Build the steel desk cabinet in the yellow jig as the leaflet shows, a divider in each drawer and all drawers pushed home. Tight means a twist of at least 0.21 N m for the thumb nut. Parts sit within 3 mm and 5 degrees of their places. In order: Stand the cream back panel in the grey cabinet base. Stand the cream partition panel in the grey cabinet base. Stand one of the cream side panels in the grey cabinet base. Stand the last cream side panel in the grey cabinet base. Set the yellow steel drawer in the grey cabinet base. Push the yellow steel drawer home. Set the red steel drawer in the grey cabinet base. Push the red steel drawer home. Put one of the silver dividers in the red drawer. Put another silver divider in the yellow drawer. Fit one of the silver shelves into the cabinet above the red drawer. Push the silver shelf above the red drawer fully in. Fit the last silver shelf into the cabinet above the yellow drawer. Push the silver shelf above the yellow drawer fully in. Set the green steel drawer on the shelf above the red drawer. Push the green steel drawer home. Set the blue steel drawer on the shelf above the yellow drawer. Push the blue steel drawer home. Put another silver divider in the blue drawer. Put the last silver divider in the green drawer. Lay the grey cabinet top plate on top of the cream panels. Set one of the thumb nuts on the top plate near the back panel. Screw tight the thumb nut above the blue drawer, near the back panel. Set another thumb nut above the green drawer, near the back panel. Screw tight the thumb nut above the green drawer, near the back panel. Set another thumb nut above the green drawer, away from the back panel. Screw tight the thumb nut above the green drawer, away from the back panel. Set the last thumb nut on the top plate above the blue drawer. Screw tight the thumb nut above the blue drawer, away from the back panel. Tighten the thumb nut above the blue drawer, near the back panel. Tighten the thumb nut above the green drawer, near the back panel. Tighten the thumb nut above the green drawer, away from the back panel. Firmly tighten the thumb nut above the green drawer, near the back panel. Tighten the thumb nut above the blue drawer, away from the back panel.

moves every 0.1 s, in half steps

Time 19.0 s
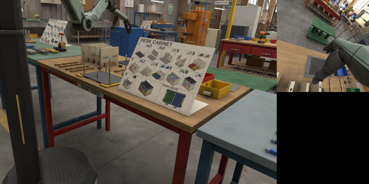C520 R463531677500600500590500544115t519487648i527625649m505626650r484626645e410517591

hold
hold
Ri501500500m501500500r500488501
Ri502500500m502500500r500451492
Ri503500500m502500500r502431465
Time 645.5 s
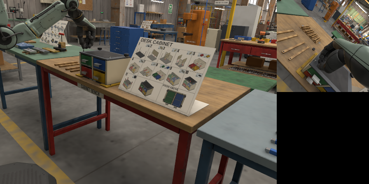C520 R423546560503600505546495588019t519536649i531574649m509573650r487552567e347532489

hold
hold
hold
hold
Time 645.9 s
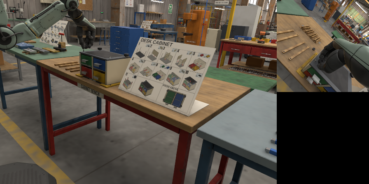C520 R423546560502600505546495588019t519536649i531574649m509573650r487552567e348532489

R491500506
R480502512
R478504512
R483508507
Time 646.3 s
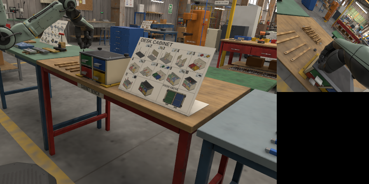C520 R419546562503600505546495588019t519536649i531574649m509573650r487552567e346532489

R493506503
hold
hold
R500500500
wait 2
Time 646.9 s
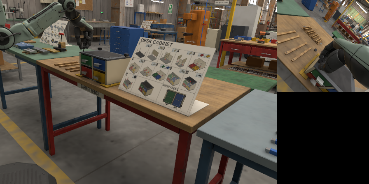C520 R418547563502600505546495588019t519536649i531574649m509573650r487552567e345532488

hold
R500500500
R500504500
R500508500
R500508500
R500508500
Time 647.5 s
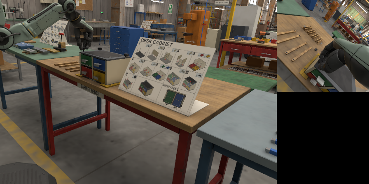C520 R418548563502600505546495588019t519536649i531574649m509573650r487552567e344533488

R500510500
R500510500t503516495
hold
R500502500t502514496m499493497
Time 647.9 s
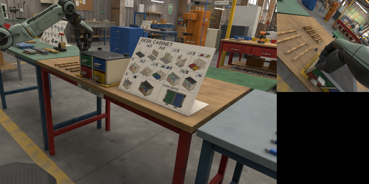C520 R418550563502600505546495589019t520536648i531574649m509573650r487552567e344533488

Rt502512497i499495499
Rm499494498
R500502500500504500500t502514496i499494498m500493497
R500502500500528500500t502516496i499493498m500492497
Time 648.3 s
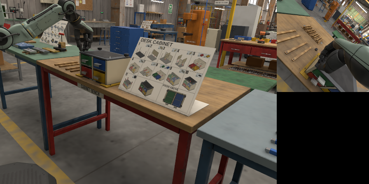C520 R418550563503600505547495588019t520535649i531574650m508573650r487552567e344533487

R500502500500552500500
R500502500500562500500
R500502500500564500500
R500502500500564500500
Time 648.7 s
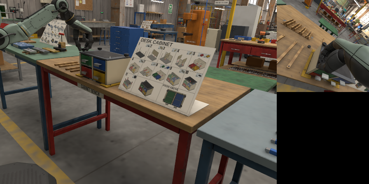C520 R418550563504600504580495559019t520536649i531574650m508573650r487552567e340533485

R500502502500564498500t501515496
R500502502500546498500t501507498i499497499m500496498
R500500500500520500500t501500500i500501500m500501500
Rt501500500
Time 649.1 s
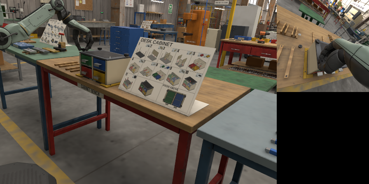C520 R418550563505600502595494529021t519534649i531575650m509574650r487552567e341533487

Rt501500500i500501500
Rt500499500i500501500m500501500
Ri500502500m500502500
Rt500495500i500506500m500506500r500499501
Rt500492500i500509500m500510500r500498506
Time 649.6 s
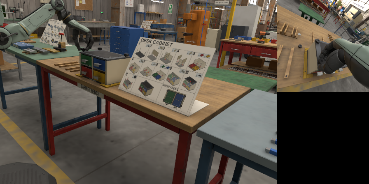C520 R418550563505600502595495530027t519532649i531578650m508577650r487552567e341533487

Rt500490500i500510500m500512500r500496508
R500500500t500491500i500510500m500511500r500497508
Rt500495500r500499506
Rr500500504
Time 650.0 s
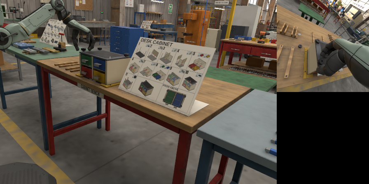C520 R418550563505600502595495530051t519521649i531591650m509591650r487548577e341533487

hold
Rr500500501
Rr500500501
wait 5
R498500500
hold
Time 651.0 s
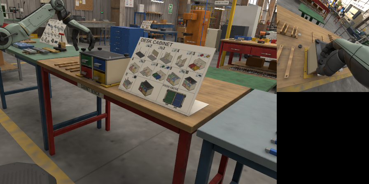C520 R418550563505600502595495530053t519520649i531592650m509592650r487548580e341533487

hold
R502500500498500502500
R508500500496500511500
R507500507494500520500
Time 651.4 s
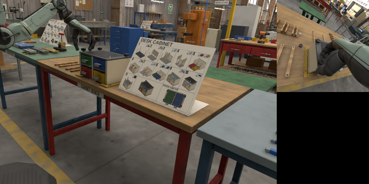C520 R419550563499600500596500530053t519520649i531592650m509592650r487548580e342533489

R475500529495500515500
R443498544
R460498502
R495500444
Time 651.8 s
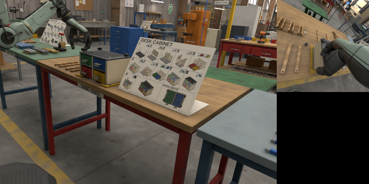C520 R411550566495600499595505530055t519520649i531592650m510596651r487548580e344532492

R522500414
R533502416m498491498
R533502481i497493500m499494499
R524500559i499495500m500499500
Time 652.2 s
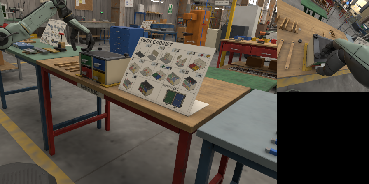C520 R418550557495600499595505530052t519520649i530592650m508591650r487548580e342533487

R483500589i500499500
R447502572m500501500
R462500503
R496498436
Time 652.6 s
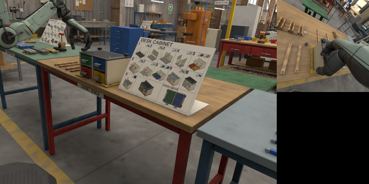C520 R411550568495600498595505530052t519520649i531591650m508592650r487548580e344532492

R521496410
R531502419m498491499
R532504486m499495499
R524500561i499495500m500499500
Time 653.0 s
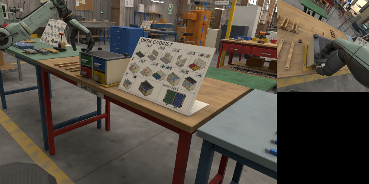C520 R418550558495600499595505530052t519520649i531592650m508591650r487548580e342533487

R484500585i500499500
R448500567
R462498501i500501500
R496498438
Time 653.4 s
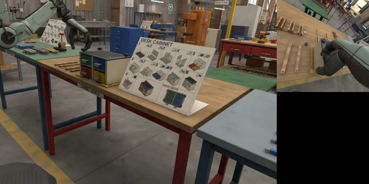C520 R411550568495600498595505530052t519520649i531591650m508592650r487548580e344532492

R522498412
R531502419m498491498
R532504486i497492500m499495499
R524500561i499495500m500499500
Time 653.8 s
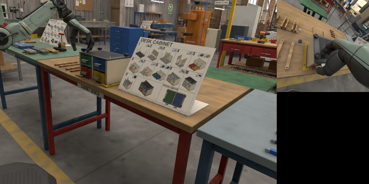C520 R418550558495600499595505530052t519520649i530592650m508591650r487548580e342533487

R484500587i500499500
R448500567m500501500
R462498501
R496498438
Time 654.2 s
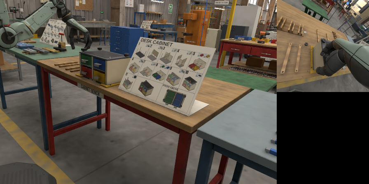C520 R411550566495600499595505530054t519521649i531591650m509596650r487548580e344532492

R521498410
R531502419m498491499
R532504486
R524500561i499495499m500499500
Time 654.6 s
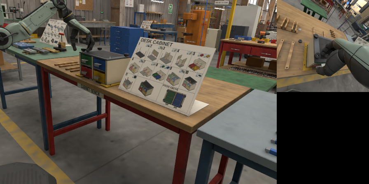C520 R418550558495600499595505530052t519520649i531592650m508591650r487548580e342533488

R484500585i500499500
R448500567
R460500502i500501500
R496498438
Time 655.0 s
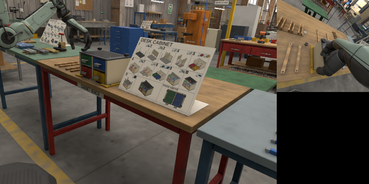C520 R411550566495600499595505530054t519521649i531591650m509596651r487548580e344532492

R522498412
R531502419
R533504483i498492500m499495499
R524500559i499495500m500499500
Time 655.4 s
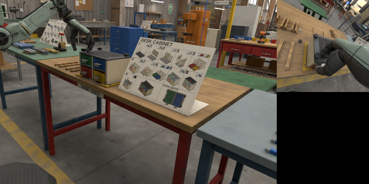C520 R418550558495600499595505530052t519521649i531591650m508591650r487548580e342533487

R484500587i500499500
R448500567
R462498501i500501500m500501500
R496498438
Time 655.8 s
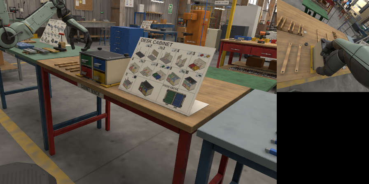C520 R411550566495600499595505530054t519521649i531591650m509596651r487548580e344532492

R522498412
R531502419m498491499
R532504486i497492499
R524500561m500499500
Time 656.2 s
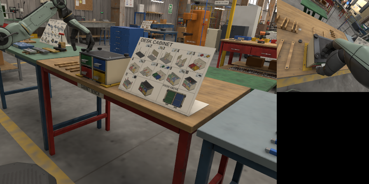C520 R418550558495600499595505530052t519520649i530591650m508591650r487548580e342533488

R484500585i500499500
R448500567
R462498501
R496498438
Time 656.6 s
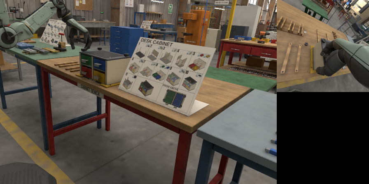C520 R411550566495600499595505530054t519520649i531591650m509596651r487548580e344532492

R522498412
R531502419m498491498
R532504486
R529500553i499495500m500499500
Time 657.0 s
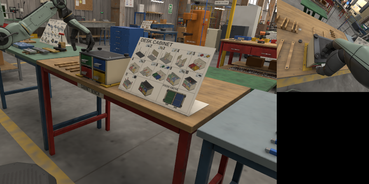C520 R418550558495600499595505530052t519520649i531592650m508591649r487548580e342533488

R519500555i500499500
R509500523m500501500
Ri500501500
hold
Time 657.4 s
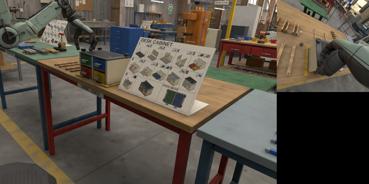C520 R420550563495600498595506530052t519521649i531591650m508592650r487548580e346532493

hold
hold
R501502504
R502502502
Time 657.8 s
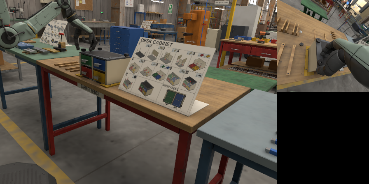C520 R420550563495600499595505530052t519521649i531591650m508592650r487548580e346532493

hold
hold
hold
hold
